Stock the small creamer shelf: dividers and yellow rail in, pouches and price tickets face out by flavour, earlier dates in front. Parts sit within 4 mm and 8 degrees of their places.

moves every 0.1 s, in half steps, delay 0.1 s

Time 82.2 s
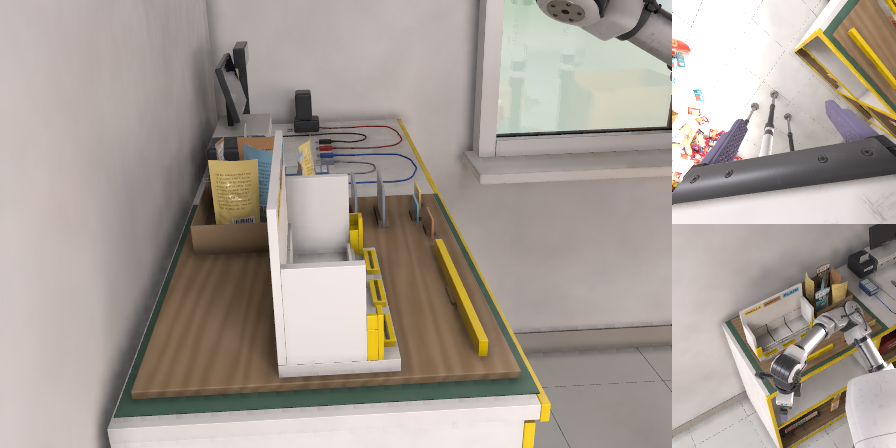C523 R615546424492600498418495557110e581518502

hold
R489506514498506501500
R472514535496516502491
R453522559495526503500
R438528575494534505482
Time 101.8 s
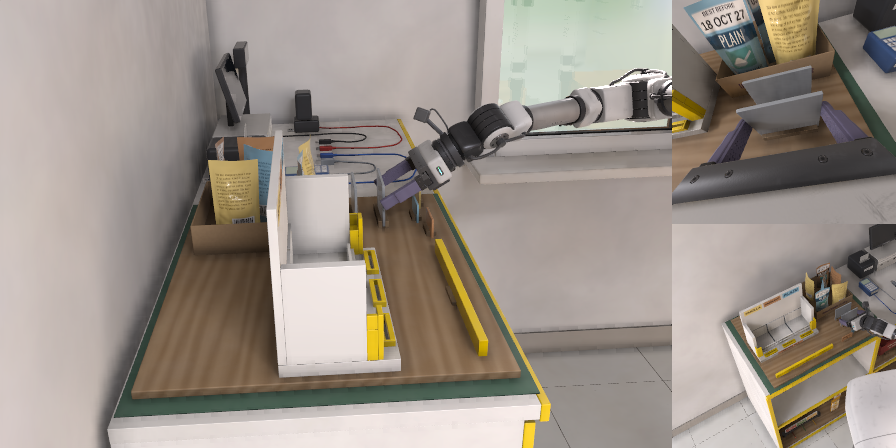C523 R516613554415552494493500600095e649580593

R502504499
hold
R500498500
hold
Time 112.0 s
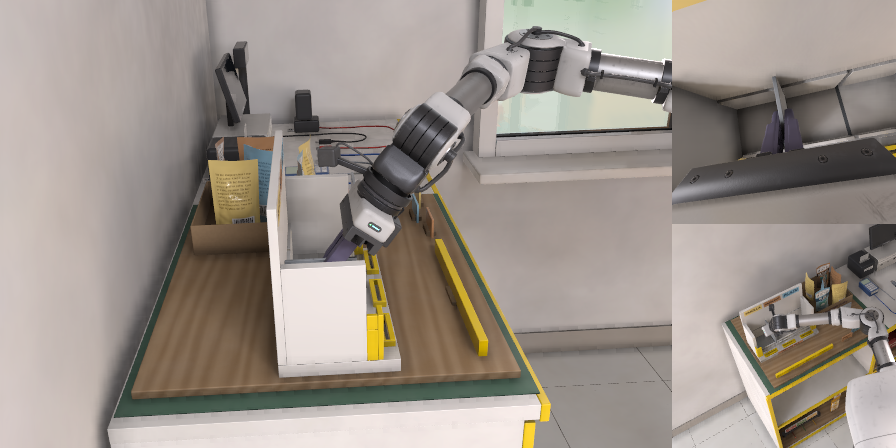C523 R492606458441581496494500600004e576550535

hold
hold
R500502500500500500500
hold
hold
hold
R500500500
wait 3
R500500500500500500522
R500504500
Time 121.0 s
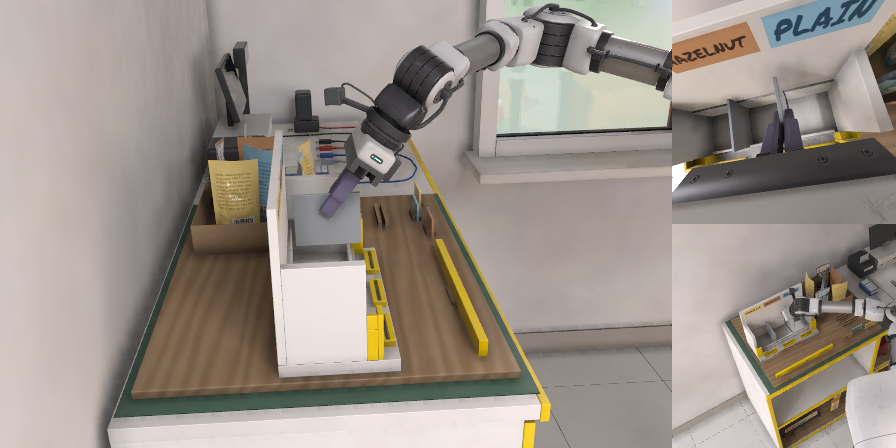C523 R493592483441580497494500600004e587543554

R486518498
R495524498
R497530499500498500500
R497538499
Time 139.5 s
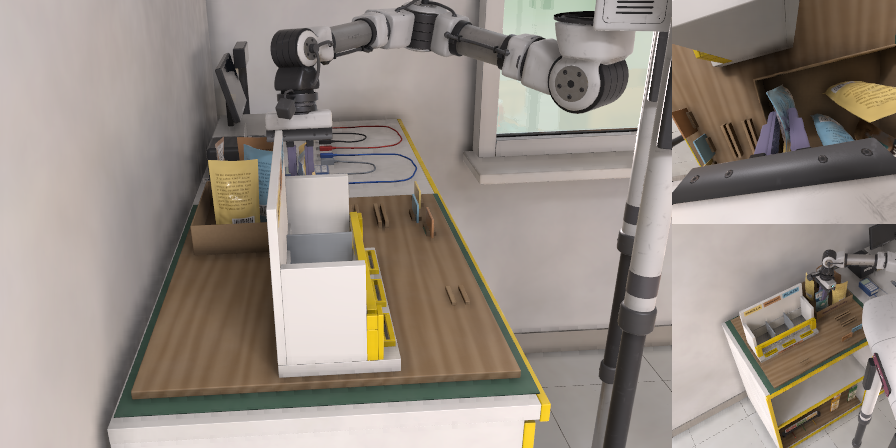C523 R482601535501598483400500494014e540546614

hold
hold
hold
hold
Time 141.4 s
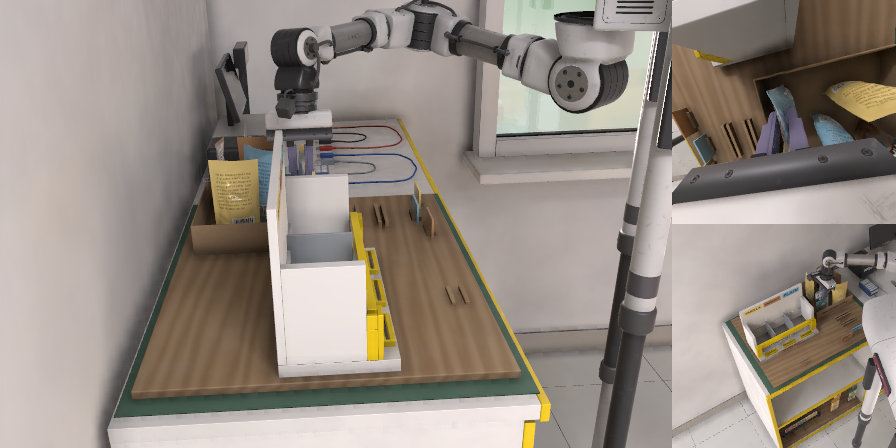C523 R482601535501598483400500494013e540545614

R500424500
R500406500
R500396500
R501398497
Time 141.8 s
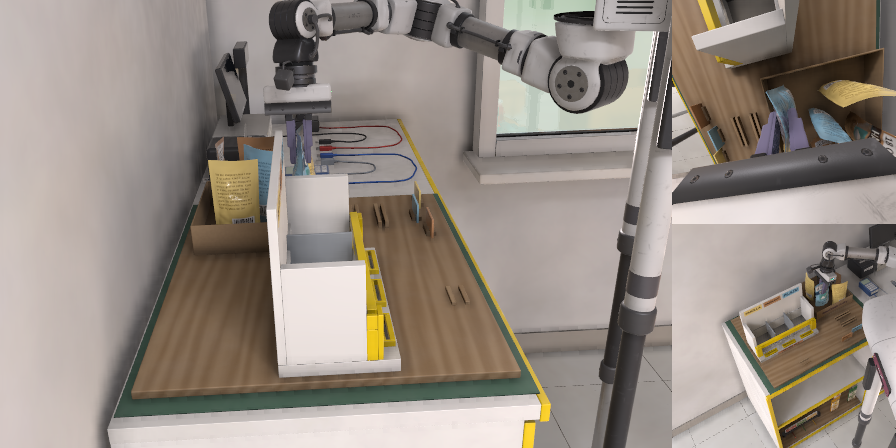C523 R482587535501598483400500494013e541539613

R512410488501500502500
R523424474500500504500
R537434456500498509500
R545438440501498511500e492486482
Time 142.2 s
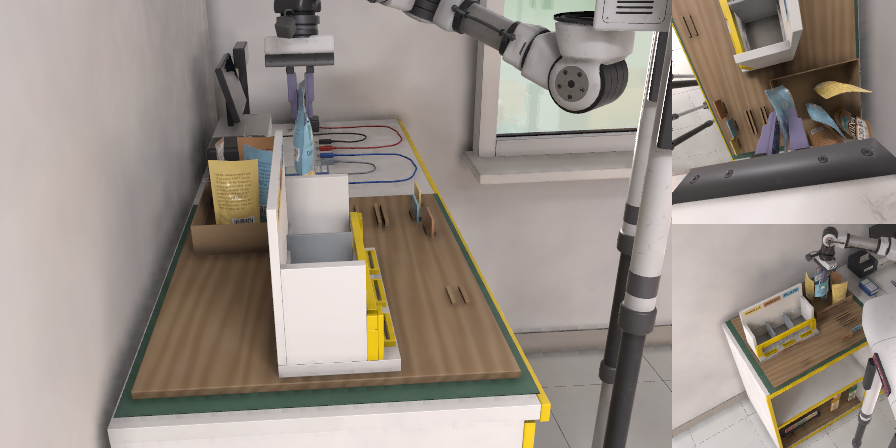C523 R484568533499599483400498494013e542530610

R543446423501496511500e481490469
R537458412499496512500e476486458
R523474403499496512500e463496444
R511492400499498512500e457502436
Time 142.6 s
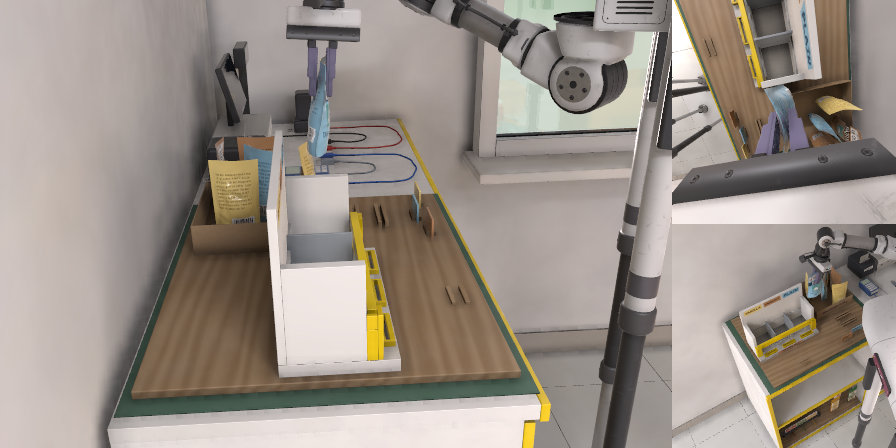C523 R493557518492598483401490491013e540526604

R493516404499498512500e459506435
R482534418500498509500e467506443
R482552447499498507500
R489562476
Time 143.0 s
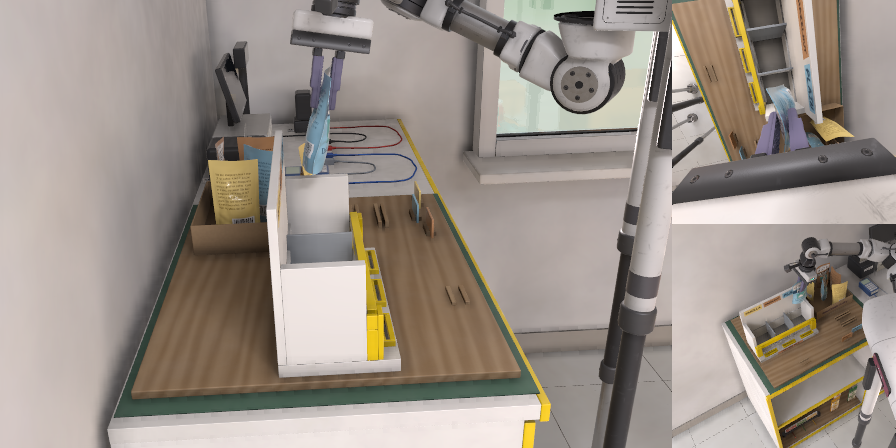C523 R493559498485597482402483490013e532527591

R496562495
R500554500
R500532500
hold
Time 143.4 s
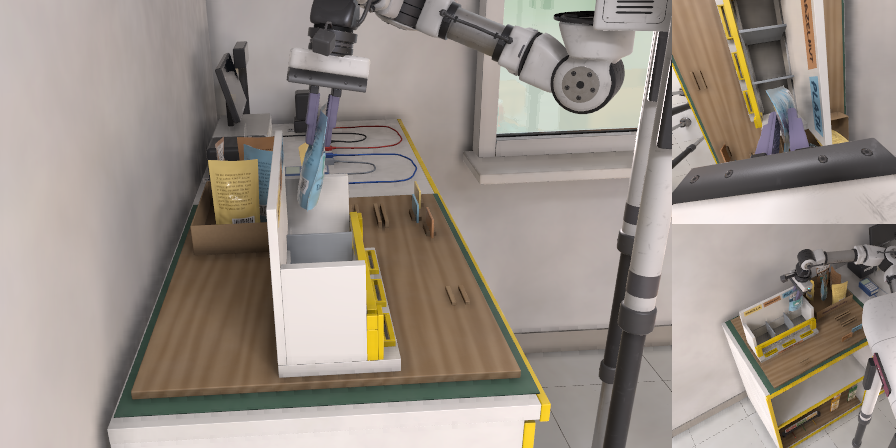C523 R492571495483597482402481490013e529531591

hold
hold
R500500500
hold
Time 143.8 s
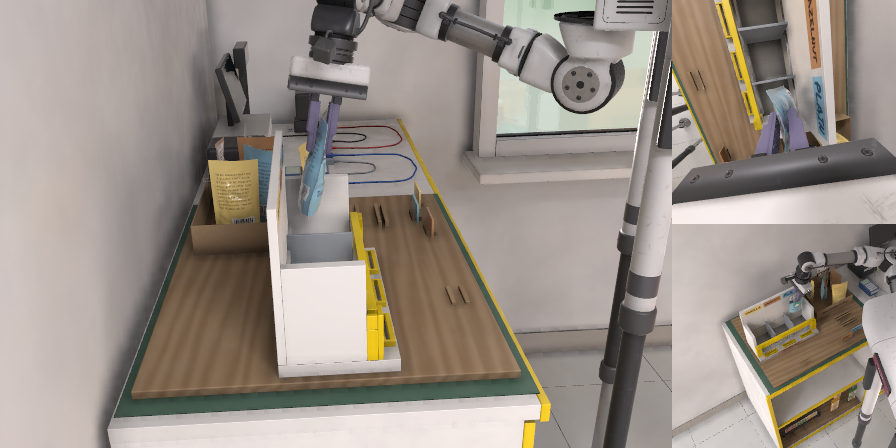C523 R492573495483597482402481490013e529532591

hold
hold
hold
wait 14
R496522500
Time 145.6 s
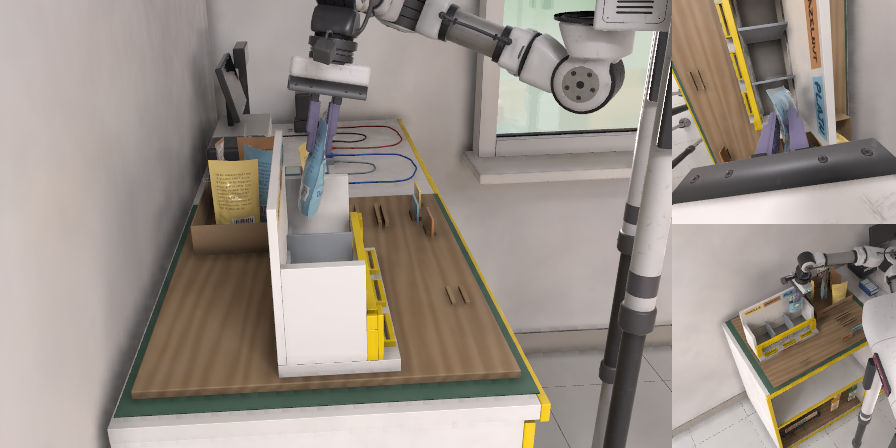C523 R492573495483597482402481489013e529532591

R491548500500498500500
R493566499
R497570499500500500497
R500564500
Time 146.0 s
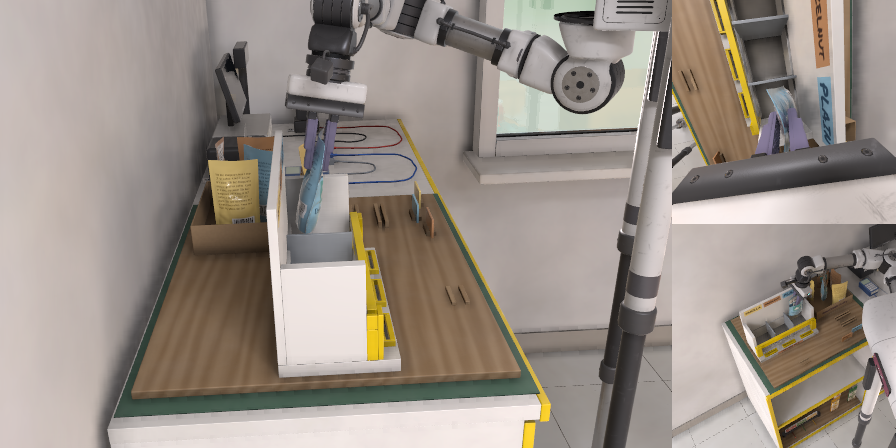C523 R490583495483597482402481489013e528538592

R501552502
R500530500
hold
R500498500
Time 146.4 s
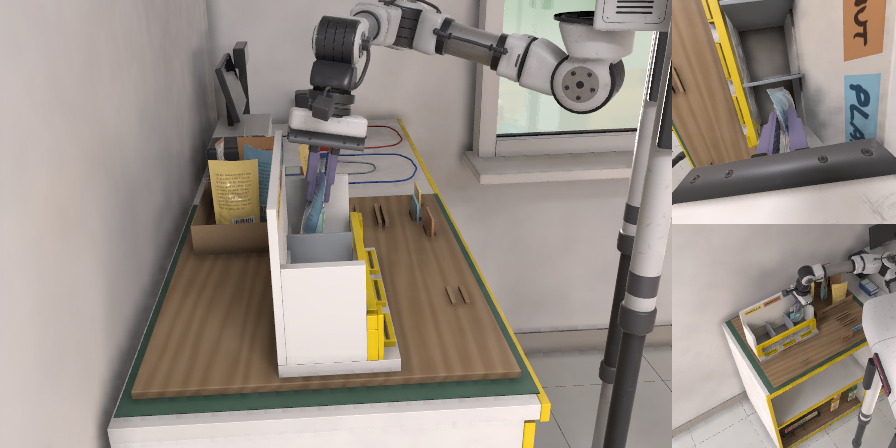C523 R490592495483597482402481489012e527541592

hold
hold
hold
hold
hold
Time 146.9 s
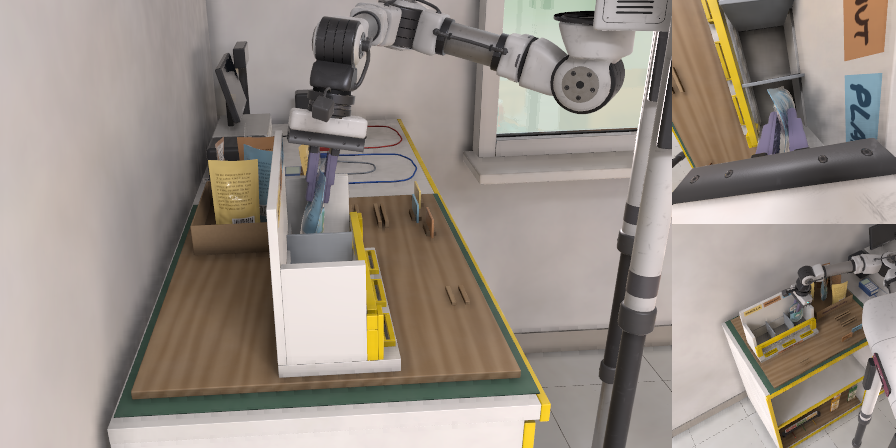C523 R490592495483597482402481489012e527541593

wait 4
R500512500497500503500
R500524500495498504500
R500528500
R500524500498500501500
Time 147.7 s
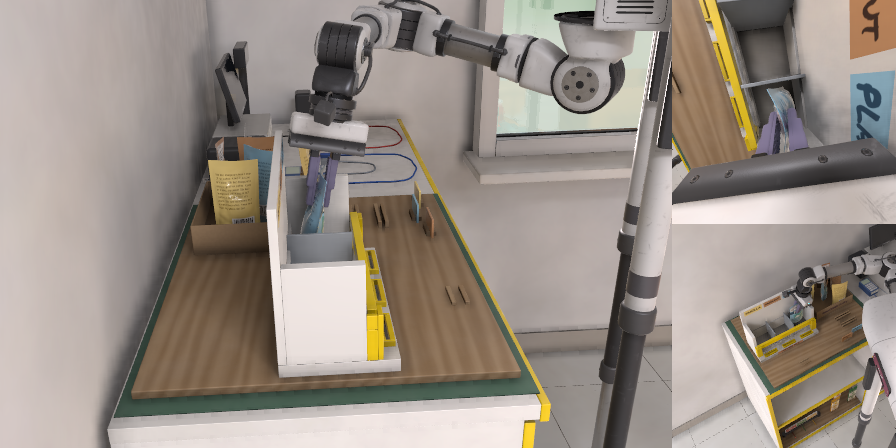C523 R490594495482596480403479489012e527542594

R500514500
hold
hold
hold
hold
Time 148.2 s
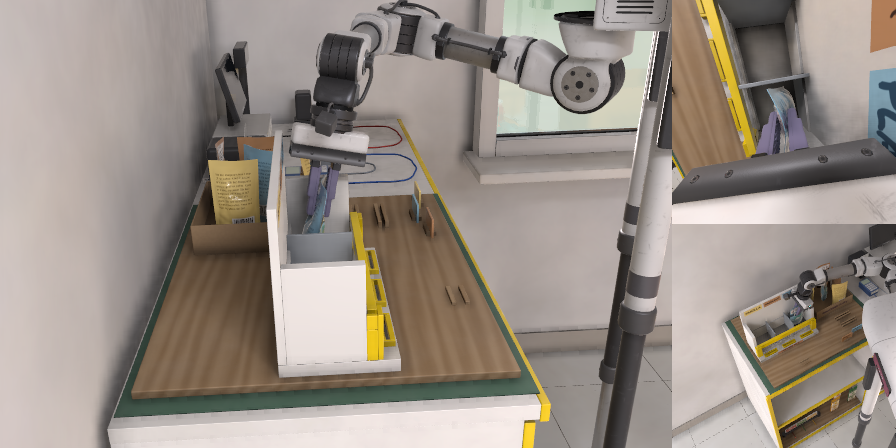C523 R490598495481596479403479489012e527544594

hold
hold
hold
hold
R500500500500500500515
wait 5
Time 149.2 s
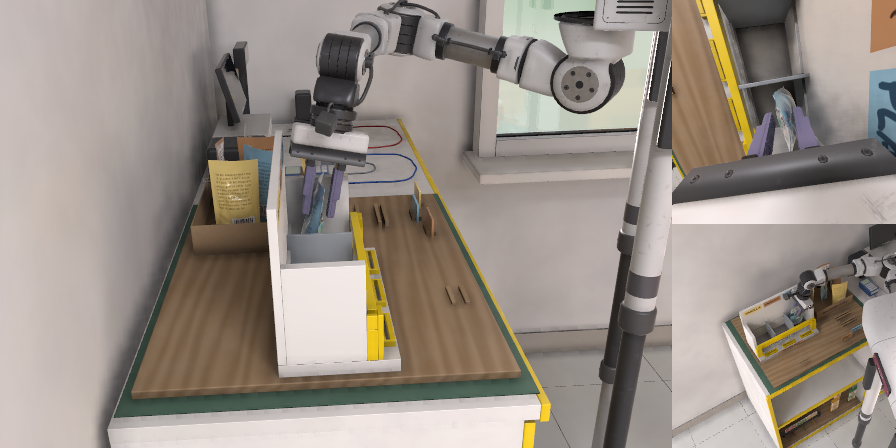C523 R490598495481596479403479489027e527544594

hold
hold
hold
hold
hold
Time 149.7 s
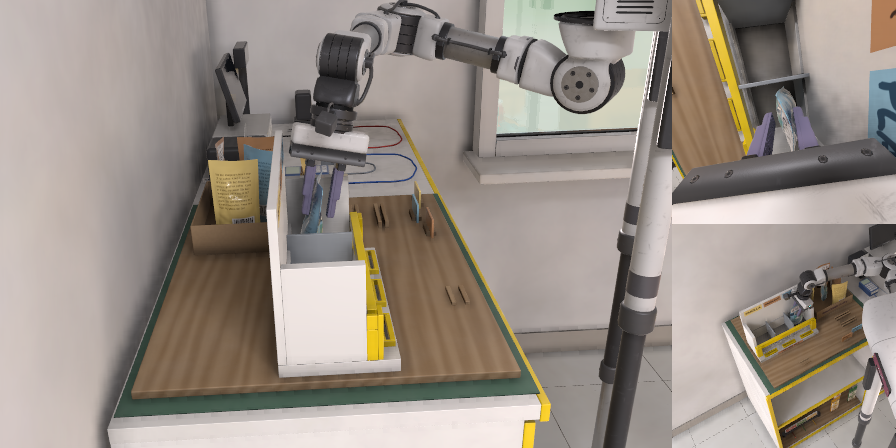C523 R490598495481596479403479489027e527544594

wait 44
R491488500500500509500
R484476499499500516500
R479468499499500516500
R481466498499500512500
R482464499
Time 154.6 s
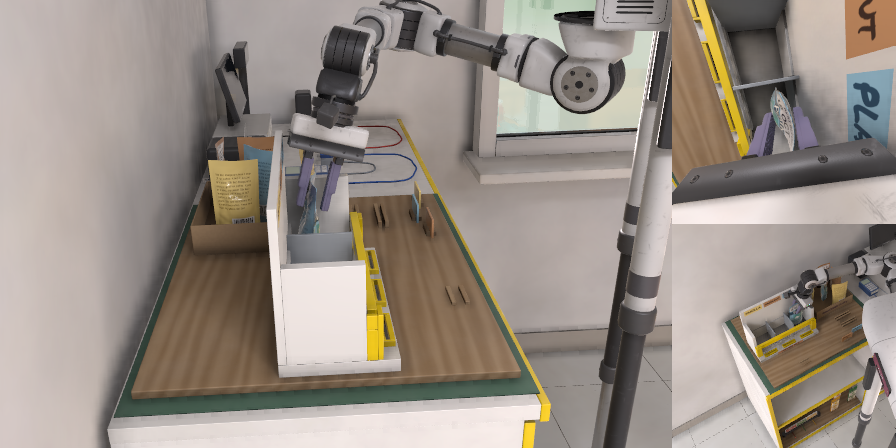C523 R487593495472594478405470489027e528540595

R487458500
R494446501
R501438506501500502500
R511444533502500504500
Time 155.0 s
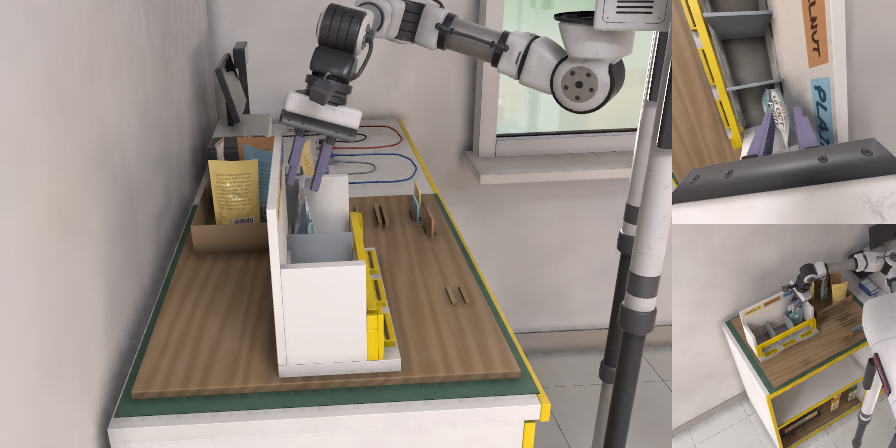C523 R485585495471593478406468489027e529537594

R518458562501502506503
R514476593502502508500
R503488607502502508504e556512587
R487498610502502508500
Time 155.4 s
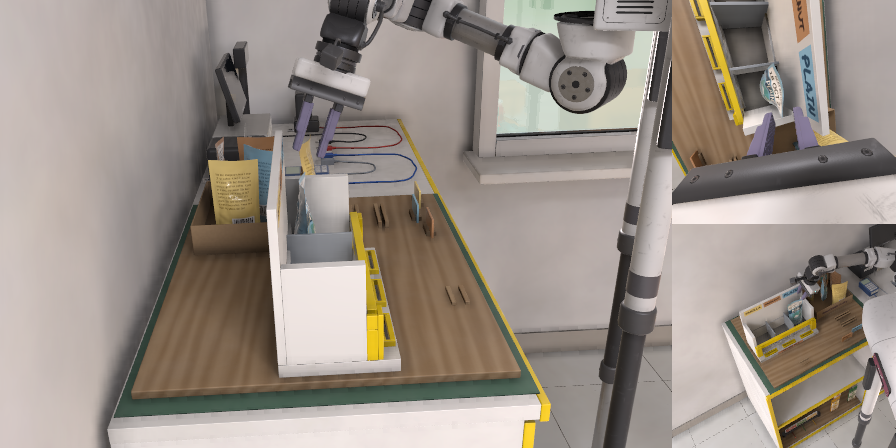C523 R487575506467592479407464490027e536533604

R471502608501502511506
R458504603501502511500
R447506600502504510500
R436508594502504510500
